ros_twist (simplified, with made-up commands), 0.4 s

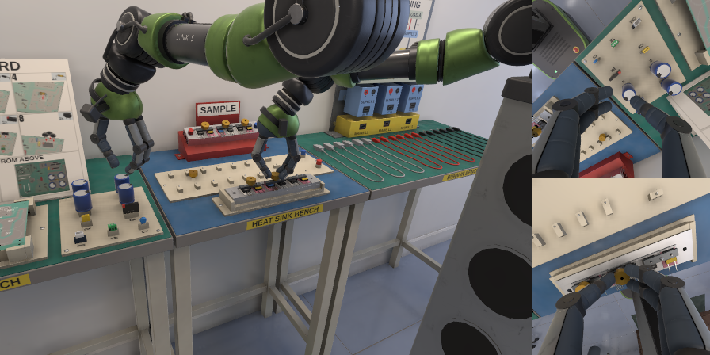R 393 52 60, -1 -2 -100, -28 -96 2, 12, tips 0 -16 146, 12 13 146, -12 14 146. L 432 365 112, 0 -1 -100, 70 71 0, 24, tips 0 21 146, 12 -20 147, -12 -20 146. Base. Camera -219 439 392, 77 -46 -43, -48 -87 7

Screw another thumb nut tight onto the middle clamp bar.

right_twist: {linear: {x: 0.001, y: -0.001, z: 0.001}, angular: {x: 0.00, y: 0.00, z: -0.64}}
right_gripper: {position: 0.000}
right_thumb: {thumb_x: 0.000, thumb_y: 0.000, thumb_z: 0.000}
right_index: {index_x: 0.000, index_y: 0.000, index_z: 0.000}
right_middle: {middle_x: 0.000, middle_y: 0.000, middle_z: 0.000}
left_twist: {linear: {x: 0.000, y: 0.000, z: 0.000}, angular: {x: 0.00, y: 0.00, z: 0.00}}
left_gripper: {position: 0.024}
left_thumb: {thumb_x: 0.000, thumb_y: 0.000, thumb_z: 0.000}
left_index: {index_x: 0.000, index_y: 0.000, index_z: 0.000}
left_middle: {middle_x: 0.000, middle_y: 0.000, middle_z: 0.000}
cmd_vel: {linear: {x: 0.000, y: 0.000}, angular: {z: 0.000}}
